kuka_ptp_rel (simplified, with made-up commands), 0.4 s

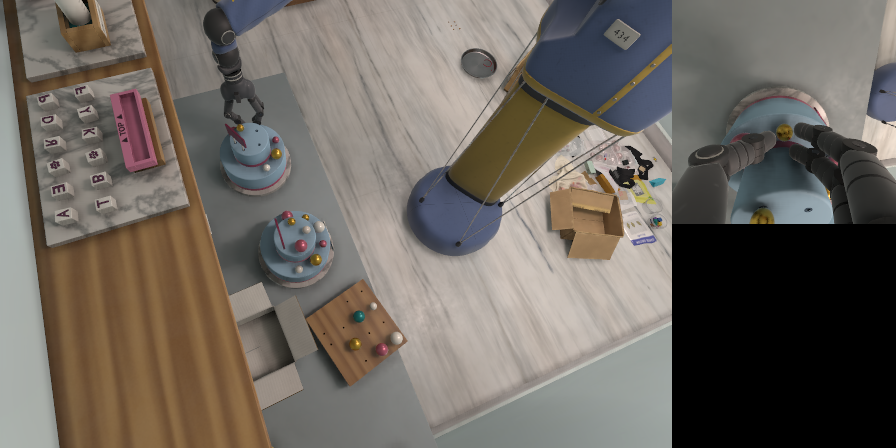R joints 61 72 -79 53 -69 17 -62, 661 -888 152, 11 21 -97, -69 72 8, 19, tips 0 -22 175, 15 22 177, -15 18 177. Torso joints 934. Base. Camera 1157 -250 1262, -31 -13 -94, -57 82 7

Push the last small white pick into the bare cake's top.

PTP_REL {A1 -1.15, A2 8.35, A3 3.38, A4 16.13, A5 0.48, A6 -3.10, A7 10.59}
GRIP(26.6)
SET_thumb({thumb_x 0.0, thumb_y -2.4, thumb_z 1.0})
SET_index({index_x 0.0, index_y 1.4, index_z 0.4})
SET_middle({middle_x 0.0, middle_y 5.4, middle_z 1.0})
